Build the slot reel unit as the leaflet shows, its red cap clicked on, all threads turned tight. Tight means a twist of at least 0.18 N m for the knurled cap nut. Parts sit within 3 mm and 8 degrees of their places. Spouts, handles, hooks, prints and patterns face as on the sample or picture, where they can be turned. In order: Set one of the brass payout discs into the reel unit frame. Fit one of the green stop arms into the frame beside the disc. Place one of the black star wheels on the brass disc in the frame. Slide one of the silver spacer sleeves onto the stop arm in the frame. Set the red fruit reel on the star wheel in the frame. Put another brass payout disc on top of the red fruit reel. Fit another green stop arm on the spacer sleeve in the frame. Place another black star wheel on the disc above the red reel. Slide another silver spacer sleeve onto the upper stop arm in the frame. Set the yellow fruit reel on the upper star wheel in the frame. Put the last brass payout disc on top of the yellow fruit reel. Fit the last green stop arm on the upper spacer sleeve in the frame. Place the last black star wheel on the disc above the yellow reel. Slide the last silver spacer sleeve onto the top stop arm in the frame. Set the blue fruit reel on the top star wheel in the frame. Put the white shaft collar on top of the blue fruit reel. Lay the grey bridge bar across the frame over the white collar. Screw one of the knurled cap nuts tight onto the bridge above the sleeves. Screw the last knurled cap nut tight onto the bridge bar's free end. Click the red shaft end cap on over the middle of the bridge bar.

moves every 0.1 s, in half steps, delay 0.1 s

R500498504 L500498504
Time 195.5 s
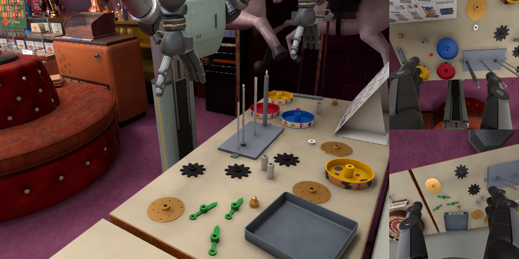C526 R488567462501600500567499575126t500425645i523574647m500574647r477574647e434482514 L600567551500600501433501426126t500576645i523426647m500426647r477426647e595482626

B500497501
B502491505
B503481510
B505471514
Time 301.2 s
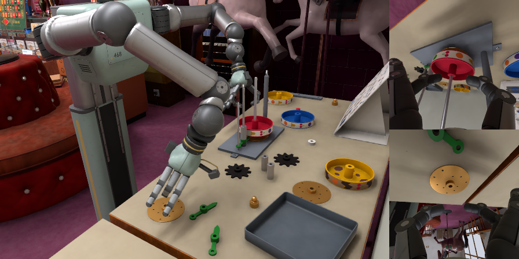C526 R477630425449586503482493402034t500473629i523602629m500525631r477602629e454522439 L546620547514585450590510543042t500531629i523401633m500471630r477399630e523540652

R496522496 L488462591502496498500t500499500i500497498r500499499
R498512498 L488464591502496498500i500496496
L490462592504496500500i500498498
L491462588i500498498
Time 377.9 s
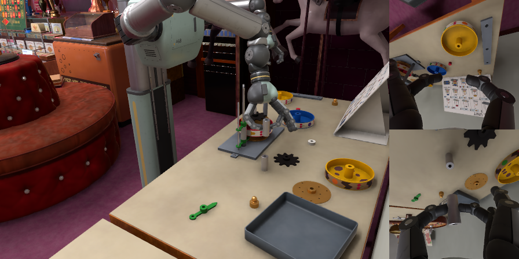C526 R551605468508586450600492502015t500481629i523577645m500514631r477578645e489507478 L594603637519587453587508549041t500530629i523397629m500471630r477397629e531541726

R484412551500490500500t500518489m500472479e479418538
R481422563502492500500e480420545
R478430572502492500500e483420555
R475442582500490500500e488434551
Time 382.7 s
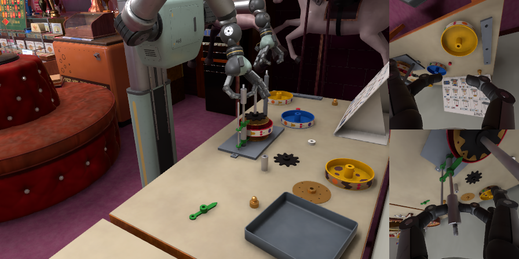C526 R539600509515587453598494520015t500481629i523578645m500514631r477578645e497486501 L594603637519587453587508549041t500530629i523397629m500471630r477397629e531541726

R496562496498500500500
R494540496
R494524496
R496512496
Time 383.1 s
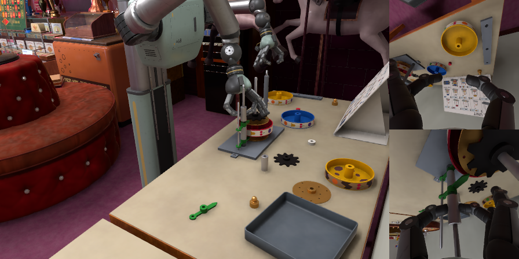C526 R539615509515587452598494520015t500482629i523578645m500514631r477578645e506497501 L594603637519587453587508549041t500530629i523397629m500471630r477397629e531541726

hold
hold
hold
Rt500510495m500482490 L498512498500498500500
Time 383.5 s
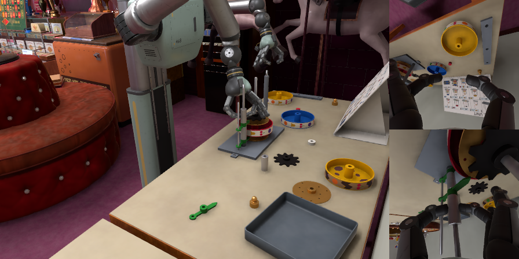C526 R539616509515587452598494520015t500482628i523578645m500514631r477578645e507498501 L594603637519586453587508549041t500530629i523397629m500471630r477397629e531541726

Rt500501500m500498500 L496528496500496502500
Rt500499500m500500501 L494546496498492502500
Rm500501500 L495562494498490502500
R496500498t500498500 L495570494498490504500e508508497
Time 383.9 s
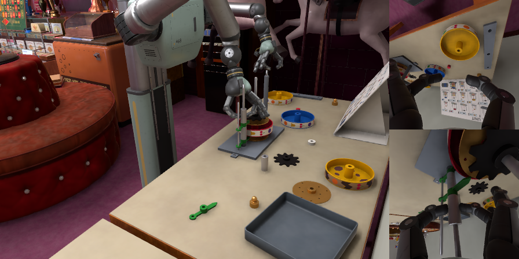C526 R539616508515587452598494520017t500481629i523578645m500516632r477578645e506498501 L593612637519586453585509553041t500530629i523397629m500471630r477397629e531540726

R496498498m500500499 L495574494498490504500
R498484500t500495500m500503499 L496562496498492500500
R496468500t500492500i500512493m500509499r500512494 L494548500
R496448502i500514492m500510499r500514492 L496530500
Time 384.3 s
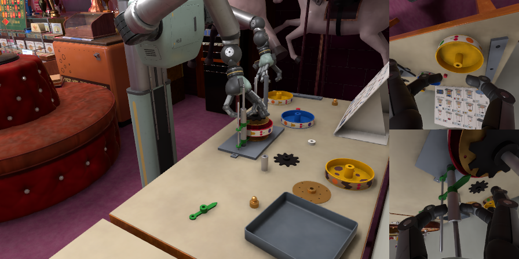C526 R539614508515587452598494520022t500478628i523578645m500518631r477578645e506497501 L593627635521586453581512557041t500530629i523397629m500471630r477397629e534541725

R498430502t500496501i500516491m500506500r500514492e462450501 L498520500500500500500
R498414500i500515490r500513491e450440502 L498510500
R498402500i500511492r500511492e442436501
R498402500r500509493e442442501
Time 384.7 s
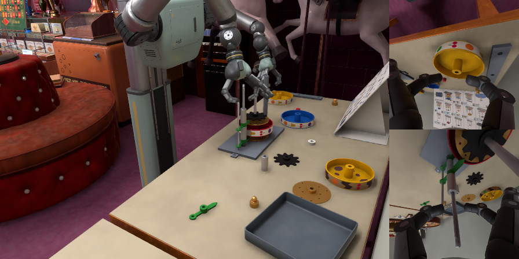C526 R539598508515586452598494521034t500473629i523597634m500525631r477595635e498487500 L593631635521586453581512557041t500530629i523397629m500471630r477397629e535542725

R496412500502500500500t500501500i500504497e446450504
R498428498502498500500e453454512
R503450492500494500500r500501499e463468509
R510478477500482500500
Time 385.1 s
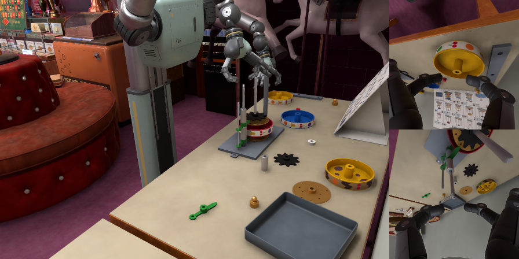C526 R539580508516587453597494522034t500474629i523602630m500525631r477602630e485475501 L593631635521586453581512557041t500530629i523397629m500471630r477397629e536541725

R516506457500468500500
R523526438500454498500
R530538424500440498500e446568395
R533542418500434500500e430592382
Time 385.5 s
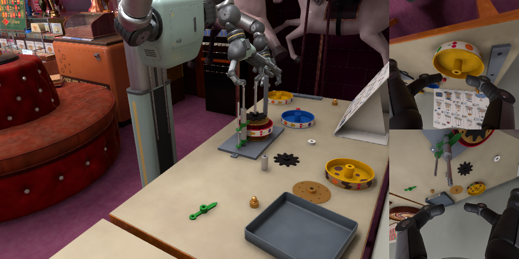C526 R544582498529587460587494548034t500474629i523602629m500525631r477603629e477477492 L593631635520586453581512557041t500530629i523397629m500471630r477397629e536541725

R535544415500432500500e420592399
R537544415500430498500e420582423
R537542419500430498500
R537544415500430498500e448584450
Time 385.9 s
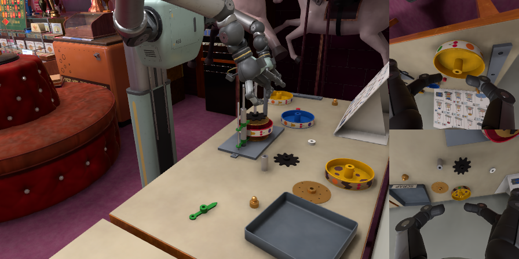C526 R554592480545587480552493585034t500474629i523602629m500525631r477603629e461496471 L593631635521586453581512557041t500530629i523397629m500471630r477397629e535542725

R539544413500430498500e469592457
R535540423500438498500e492580471
R527532438500448498500e511558485
R519518459500462498500e521538494
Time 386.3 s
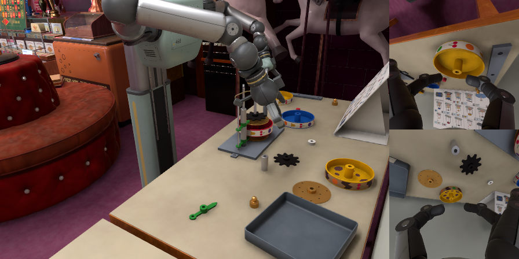C526 R563601463550587504506492599034t500474629i523602629m500525631r477603629e454513462 L593631635521586454581512558041t500530629i523397629m500471630r477397629e535541725

R512510475500476498500e520524498
R505506486500488498500e512514499
Re504508498
R498498502498500500500
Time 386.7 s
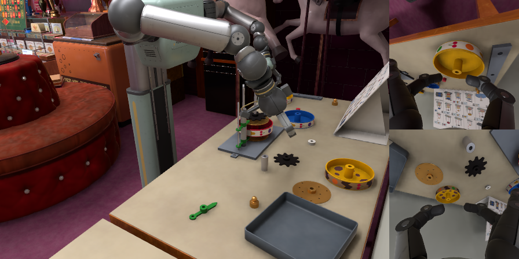C526 R566604458549586512490492599034t500474629i523602629m500525631r477603629e457519461 L593631635521586453581512557041t500530629i523397629m500471630r477397629e535542725

hold
R498500502500500500500
R498498500 L498498500
hold
L505506490
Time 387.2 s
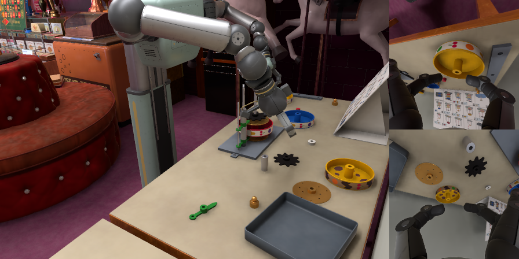C526 R566604459549586512490492599034t500474629i523602629m500525631r477603629e457520461 L593631635521586453581512557041t500530629i523397629m500471630r477397629e535541725

L514518477
L521530468
L521538466
L514536477
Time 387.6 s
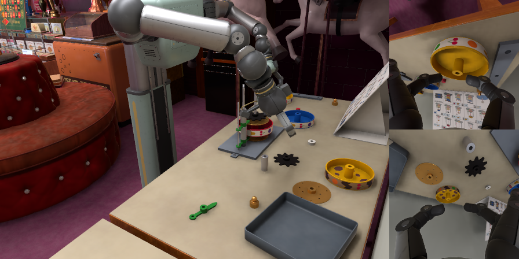C526 R565603458549586512490492599034t500474629i523602629m500525631r477603629e457520461 L596635631520586453581512557041t500530629i523397629m500471630r477397629e543541722

L505528490498500500500
L498516498
hold
hold
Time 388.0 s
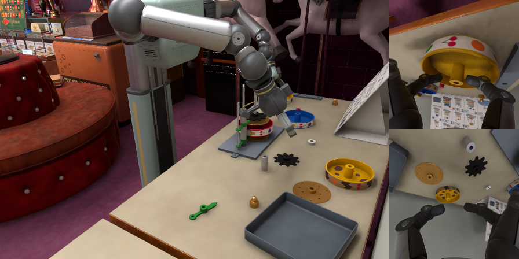C526 R566603459549586512490492599034t500474629i523602629m500525631r477603629e457520461 L598642628520586453581512557041t500530629i523397629m500471630r477397629e550541719

hold
hold
L500498502t500497500m500503500
Lt500495500m500505500
L498496502t500495500
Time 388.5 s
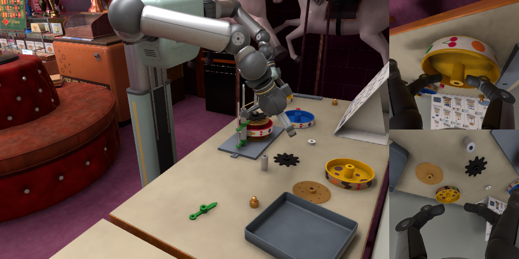C526 R566604458549586512490492599034t500474629i523602629m500525631r477603629e457520461 L598642628520586453581512557040t500530629i523397629m500472630r477397629e550541719

Lt500496500m500505500
Lt500497500m500505500
Lm500505500
Lt500497500m500505500
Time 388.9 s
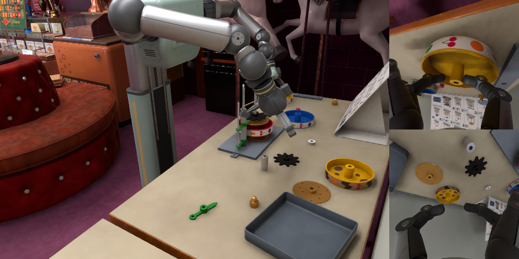C526 R566603459549586512490492599034t500474629i523602629m500525631r477603629e457520461 L598641628520586453581512557030t500525629i523397629m500478630r477397629e550541719

Lt500497500m500505500
Lt500496500m500505500
Lt500496499m500505500
Lt500501499m500502500
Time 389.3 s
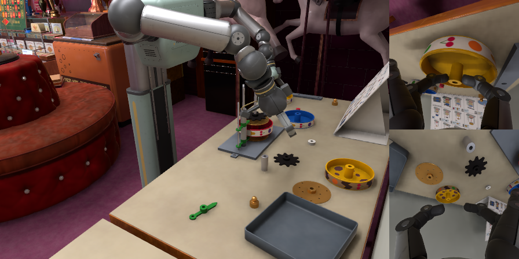C526 R566603458549586512490492599034t500474629i523602629m500525631r477603629e457520461 L598641628520586453581512557021t500522629i523397629m500484631r477397629e550541719

Lt500496497i500502502m500508496r500502502
Lt500490494i500506505m500517489r500506505
Lt500483491m500524483
Li500506505r500506505
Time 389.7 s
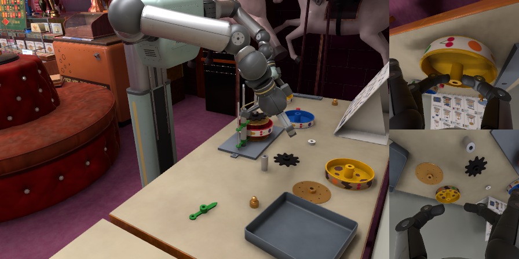C526 R566603458549586512490492599034t500474629i523602629m500525631r477603629e457520461 L598641628520586453581512557018t500522629i523400632m500486630r477401632e550541719

Lt500481489i500506505m500526482r500506505
L498488500t500481489i500506505r500506505
L498472500t500480488i500507505m500527481r500507505
L497454492t500481489m500525483
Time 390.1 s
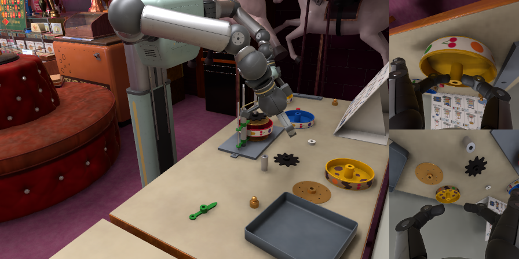C526 R566604458549586512490492599034t500474629i523602629m500525631r477603629e457520461 L598640628520586453581512557017t500521630i523407637m500486630r477407637e549541719

L494440481500498500500t500481488m500526482e494504501
L489432461t500480487i500503502m500527481r500502501e511506493
L487430439500498500500i500504502r500503501
L484428424r500503502
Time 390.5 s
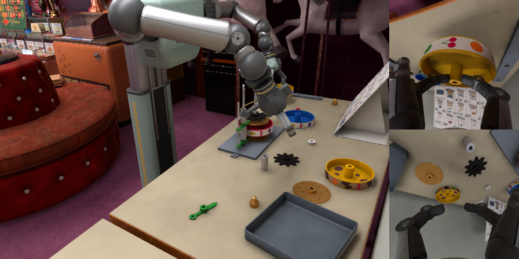C526 R565603459549586512490492599034t500474629i523602629m500525631r477603629e457520461 L597627622521586453580512558017t500521630i523412640m500486630r477412641e548542720

L483428420500498500500r500504502
L482428422i500504502r500505502
L480428422500498500500i500504502r500502501
L481426420i500504502r500503501
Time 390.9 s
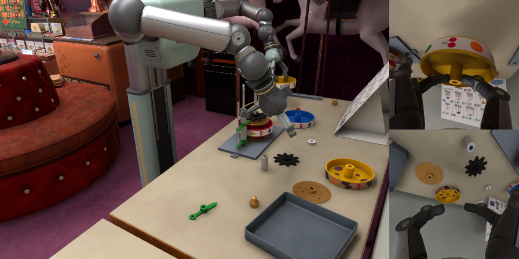C526 R566604458549586512490492599034t500474629i523602629m500525631r477603629e457520461 L594612605522586454579512559017t500521630i523416643m500486630r477418643e561539712

L481426420500498500500i500503501r500504502
L482426422500496502500e569450419
L482428422i500503501r500503501
L482426422500498500500
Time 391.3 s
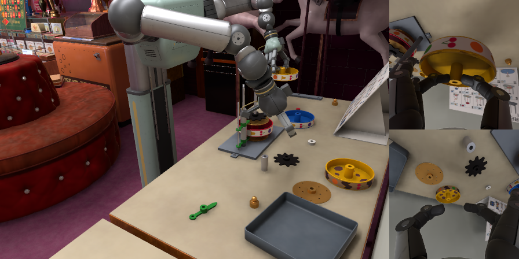C526 R566603458549586512490492599034t500474629i523602629m500525631r477603629e457520461 L590596587522586454578512561017t500521630i523420644m500486630r477421645e577531696

L480426422500498500500
L480428422498498500500
L478430422498496500500
L470436423
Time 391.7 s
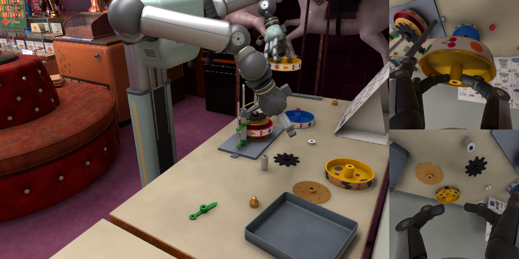C526 R566604458549586512490492599034t500474629i523602629m500525631r477603629e457520461 L587581570523586454577513563017t500521630i523422645m500486630r477422645e587519676

L460444420500498500500e504430400
L448458421500498500500e492424399
L436470422500498500500e487436395
L428484426500498500500e487456393
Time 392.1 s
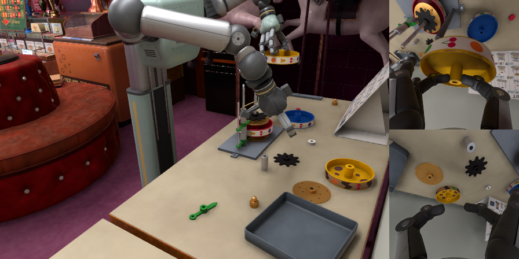C526 R566604458549586512490492599034t500474629i523602629m500525631r477603629e457520461 L577571552524586455575512564017t500521630i523422645m500486630r477422645e588504654

L424492429498498500500e475454394
L423496431498498500500e462448399
L425496438e460460404
L434498446500498500500e465478415
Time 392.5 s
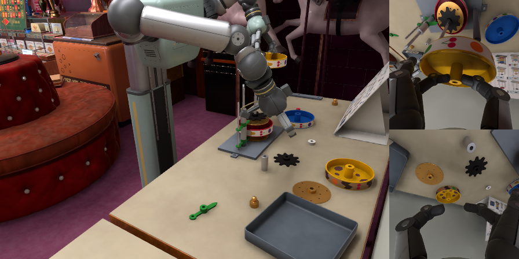C526 R565604458549586512490492599034t500474629i523602629m500525631r477603629e457520461 L561569535525586456574512566017t500521630i523422645m500486630r477422645e583492631

L449500460e472490431
L466506475e484500454
L483512489e494508473
L494510500e501508490
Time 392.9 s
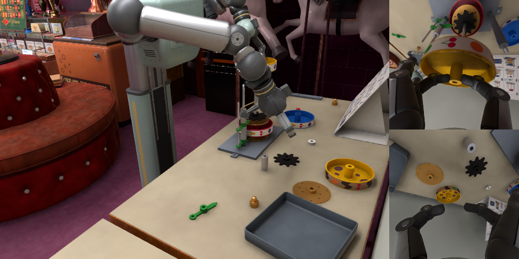C526 R565604458549586512490492599034t500474629i523602629m500525631r477603629e457520461 L551571527526586456574512567017t500521630i523422645m500486630r477422645e576488615

L498502502
hold
hold
hold
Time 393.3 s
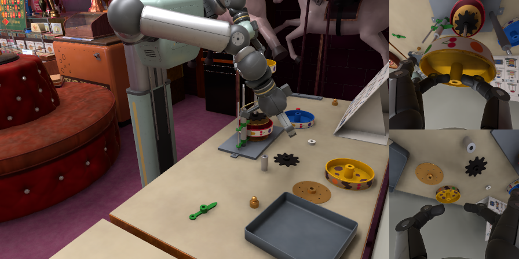C526 R565604458549586512490492599034t500474629i523602629m500525631r477603629e457520461 L551572526526586456574512566017t500521630i523422645m500486630r477422645e576489614

hold
L500498506
L501498508
hold
hold
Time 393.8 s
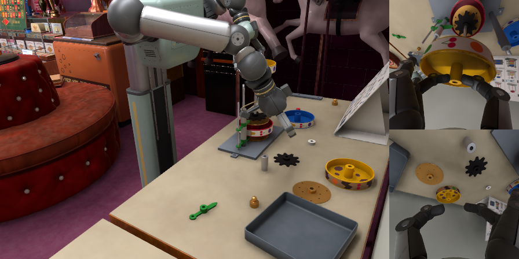C526 R565604458549586512490492599034t500474629i523602629m500525631r477603629e457520461 L551572527526586456574512566017t500521630i523422645m500486630r477422645e576489614

hold
L500506506
L501516510
L503518512
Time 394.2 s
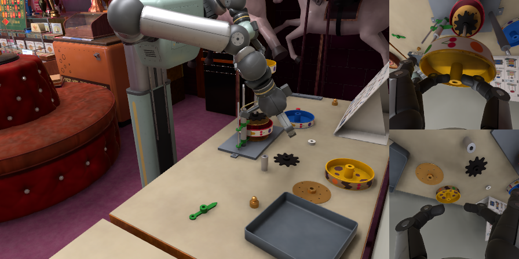C526 R565604458549586512490492599034t500474629i523602629m500525631r477603629e457520461 L551573527526586456574512566017t500521630i523422645m500486630r477422645e576490614

L503514510
L501506508
hold
hold
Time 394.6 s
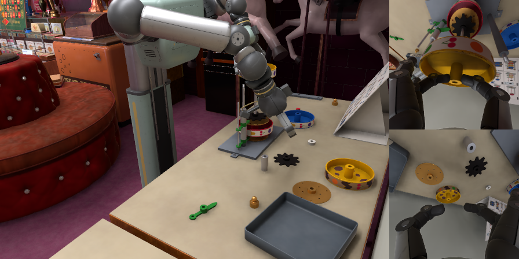C526 R565604458549586512490492599034t500474629i523602629m500525631r477603629e457520461 L552576528525586456574512566017t500521630i523422645m500486630r477422645e578492614

L498498504t500480486m500527482
hold
hold
hold
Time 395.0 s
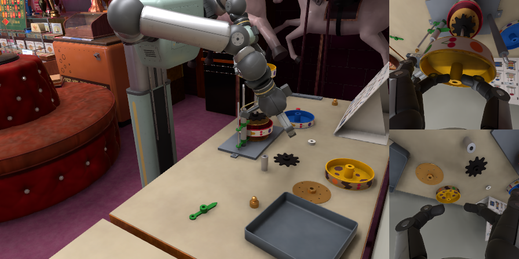C526 R565604458549586512490492599034t500474629i523602629m500525631r477603629e457520461 L552576529526586456574512566017t500521630i523422645m500486631r477422645e578492614

L498498502
L496504502500500496500
L496508502500500494500
L496508502
L496508502
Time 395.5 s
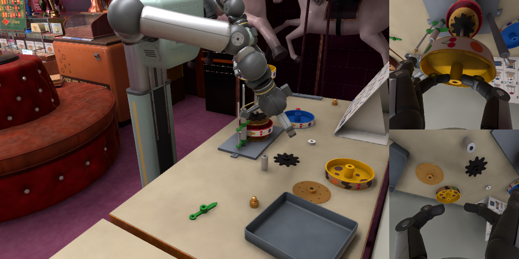C526 R565604458549586512490492599034t500474629i523602629m500525631r477603629e457520461 L551578528528586456574510566017t500521630i523422645m500486631r477422645e577492612

L500508504
L500508504
L500506504
L498506504
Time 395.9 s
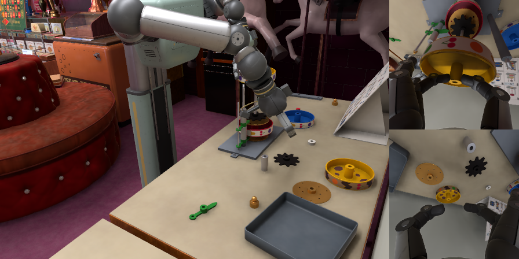C526 R565604458549586512490492599034t500474629i523602629m500525631r477603629e457520461 L551580528528586456574510566017t500521630i523422645m500486631r477422645e577493611

hold
hold
hold
L500498504500504500500
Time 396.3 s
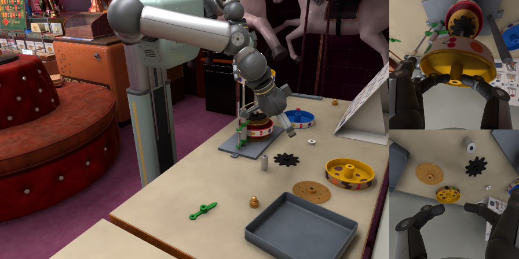C526 R565604458549586512490492599034t500474629i523602629m500525631r477603629e457520461 L551581528528586456574510566017t500521630i523422645m500486631r477422645e577493610

L500500504500510500500
L502500504500518500500
L502500504500526500500
L502518504498524500500
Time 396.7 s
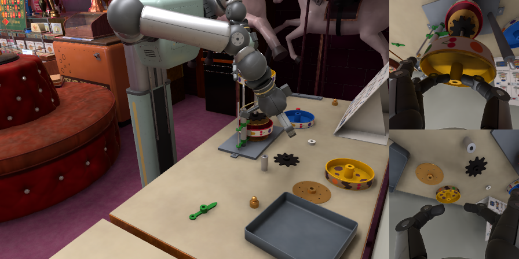C526 R565604458549586512490492599034t500474629i523602629m500525631r477603629e457520461 L551582528523586454581510558017t500521630i523422645m500486631r477422645e579495613

L500544504498516500500
L500570504500510498500
L500586502500508498500
L500594502500508500500
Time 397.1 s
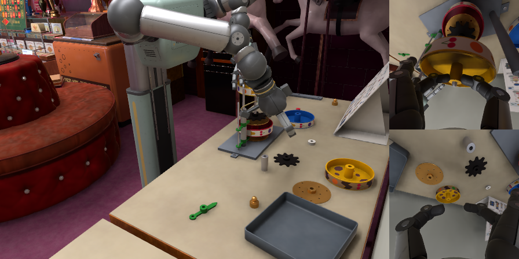C526 R565603458549586512490492599034t500474629i523602629m500525631r477603629e457520461 L551593528518585451587509548017t500521630i523422645m500486631r477422645e584503615

L502592502500506500500
L502572504500504500500
L502546502500504500500
L502528502
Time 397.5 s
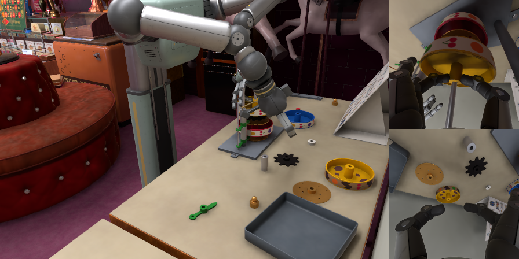C526 R565604458549586512490492599034t500474629i523602629m500525631r477603629e457520461 L551612529516586451589509544017t500520630i523422645m500486631r477422645e588517612

L502516502
L502506502
hold
hold
L500498502500500500500
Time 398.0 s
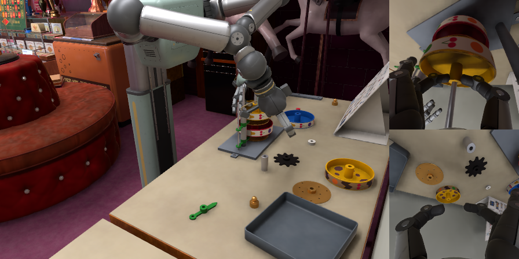C526 R565604458549586512490492599034t500474629i523602629m500525631r477603629e457520461 L551615529515585450589509544017t500520630i523422645m500485631r477422645e589521612

hold
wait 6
R504508494500498500500 Lt500482488m500525484
R511520483 Lt500491495m500513494
R518536471498496500500 Lt500501500m500501500
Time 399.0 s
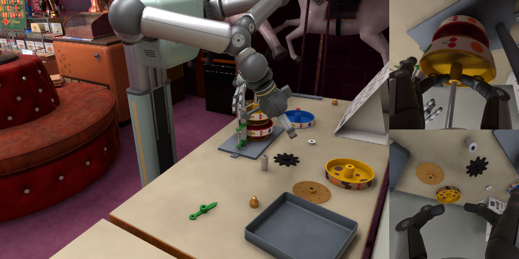C526 R566605457549586512489492599034t500474629i523602629m500525631r477603629e458520461 L551615529515585450589509544017t500520630i523422645m500486631r477422645e589521612

R525546462498494500500 Lm500500501
R532558452500492500500 Lt500501500m500499500
R537568445498492500500 L500498502t500501500
R535568447498492500500 L500488504t500502499m500498499
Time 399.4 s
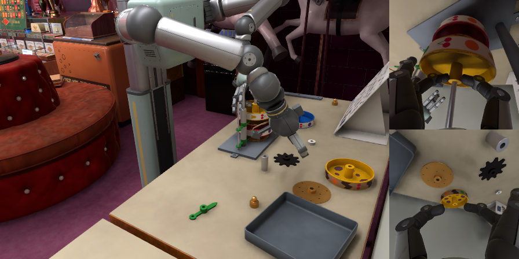C526 R573617447548586515485492598034t500474629i523602629m500525631r477603629e468526462 L551614529515585450589509544020t500522630i523422645m500484632r477422645e589521612

R530562456498492498500 L498476506t500506499i500496498m500494499r500495498
R518554471 L492470519t500508500i500487493m500489499r500486492
R507542489 L483470535t500509500i500486492m500488499r500483491
R500530498498500500500 L470472550t500505500i500486492m500492500r500484490
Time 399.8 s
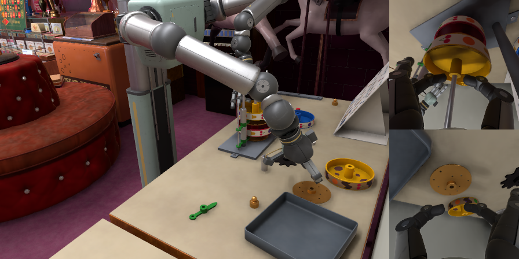C526 R579631438548586517480492598034t500474629i523602629m500525631r477603629e481538467 L551610531515585450589509544033t500527629i523415641m500477631r477414641e589518613

R498520502 L463478559i500488492r500488491
R500510502 L463486555500504500500i500490492m500499500r500495495e497482510
L470494544500506500500r500496497e499488510
L490496543502506500500i500496497r500497498e509498531
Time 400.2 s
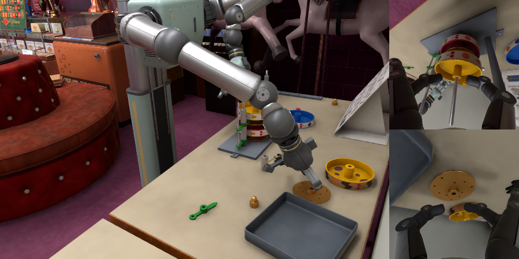C526 R579635438548586516480493598034t500474629i523602629m500525631r477603629e484542468 L543606542514585450590509542042t500531629i523401632m500471631r477403634e588513616

R498496504 L514496545502506500500t500499500r500497498e523508564
L544496550500508500500r500496496e528520603
L566496552500510500500r500497497e525528633
L580496553500510500500r500496496e516532650
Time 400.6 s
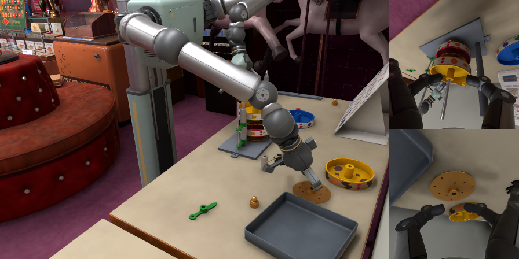C526 R579635438548586516480493598034t500474629i523602629m500525631r477603629e484542468 L549605552512586450592509537041t500530629i523398630m500471631r477401632e592514628

L586496549500508500500r500497498
L590496550502508500500
L592496550502508498500r500497497
L588496547500508498500
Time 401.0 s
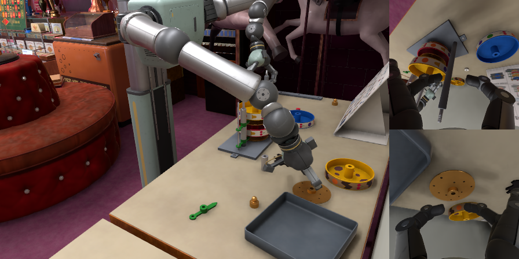C526 R579635438548586516480493598034t500474629i523602629m500525631r477603629e484542468 L568605563508586450595509531041t500530629i523398629m500471631r477399631e593521661

L587496545500510498500
L587494545500508498500
L583494543500508498500e476508550
L571496538502506498500
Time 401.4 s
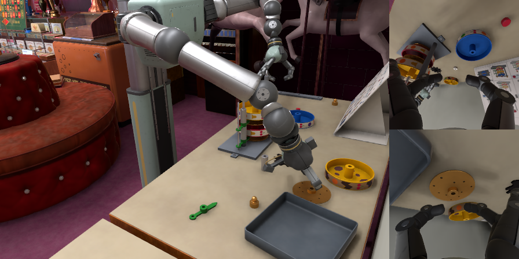C526 R579635438548586516480493598034t500474629i523602629m500525631r477603629e484542468 L587604573506586449596508525041t500530629i523397629m500471631r477397629e586527681

L556496531502506500500
L536498521500504500500
L523498514
L509498507
